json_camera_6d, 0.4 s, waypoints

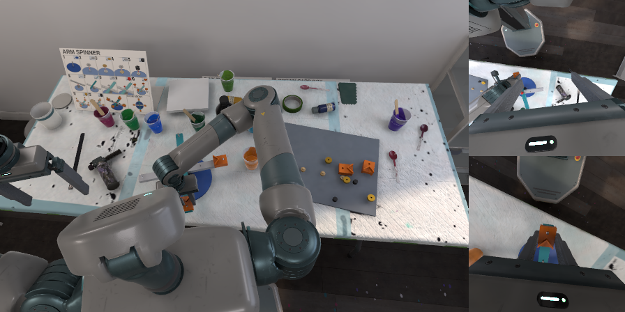R -176 173 1070, 7 51 86, -98 20 -4, 41. L -430 92 696, 7 51 86, -98 19 -3, 128. Base. Camera 1098, -7 -51 -86
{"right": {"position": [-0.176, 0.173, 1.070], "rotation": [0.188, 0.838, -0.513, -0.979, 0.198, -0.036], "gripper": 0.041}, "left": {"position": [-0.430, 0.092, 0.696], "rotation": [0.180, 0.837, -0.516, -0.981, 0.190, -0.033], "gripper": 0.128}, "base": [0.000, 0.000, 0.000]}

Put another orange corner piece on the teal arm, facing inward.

{"right": {"position": [-0.176, 0.173, 1.070], "rotation": [0.188, 0.838, -0.512, -0.980, 0.198, -0.036], "gripper": 0.059}, "left": {"position": [-0.429, 0.092, 0.696], "rotation": [0.180, 0.838, -0.515, -0.981, 0.189, -0.034], "gripper": 0.128}, "base": [0.000, 0.000, 0.001]}
